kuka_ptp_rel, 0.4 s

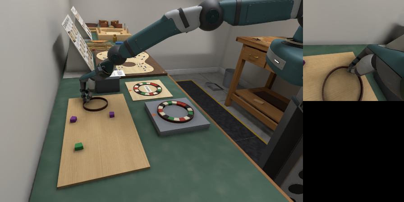R joints -13 89 34 16 29, 826 206 24, 6 31 -95, 99 -17 0, 0, tips 15 38 125, 17 54 126, 6 43 74. Torso joints 778. Base. Camera 376 767 429, 23 -83 -51, -95 -31 6

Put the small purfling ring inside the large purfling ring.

PTP_REL {A1 -0.01, A2 -0.73, A3 0.98, A4 -0.26, A5 0.00}
SET_thumb({thumb_x 1.4, thumb_y 10.1, thumb_z -5.1})
SET_index({index_x 1.6, index_y -9.8, index_z -4.9})
SET_middle({middle_x 0.0, middle_y -0.3, middle_z -2.5})
